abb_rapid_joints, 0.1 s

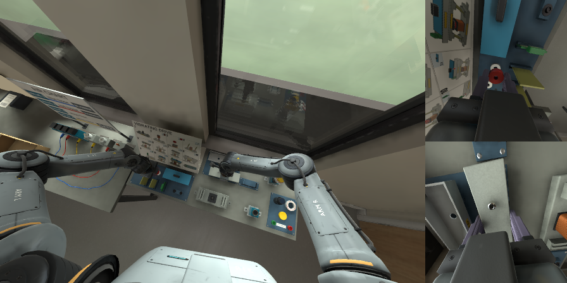R joints 60 5 -126 68 -44 -16 -106, 358 -49 26, 0 0 -100, -99 11 0, 58. L joints 60 59 -120 94 -34 -19 22, 308 379 74, 0 0 -100, -99 15 0, 33. Torso joints 665. Base. Head 8 69. Camera 215 8 967, 36 5 -93, 14 -99 0
T_ROB_R: MoveAbsJ [59.5,4.6,-126.1,68.3,-44.3,-15.5,-106.3], vmax, fine, tool0;
T_ROB_R: g_MoveTo 57.8;
T_ROB_L: MoveAbsJ [59.8,58.5,-119.9,94.3,-34.3,-18.9,21.9], vmax, fine, tool0;
T_ROB_L: g_MoveTo 32.9;
Set_torso [665.5];
Set_base [0.0,0.0,0.0];
Set_head [8.1,68.8];

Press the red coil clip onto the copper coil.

T_ROB_R: MoveAbsJ [59.6,4.7,-126.1,68.3,-44.3,-15.5,-106.3], vmax, fine, tool0;
T_ROB_R: g_MoveTo 47.8;
T_ROB_L: MoveAbsJ [59.4,56.0,-118.7,100.2,-37.3,-24.7,28.1], vmax, fine, tool0;
T_ROB_L: g_MoveTo 0.0;
Set_base [-0.1,0.2,0.0];
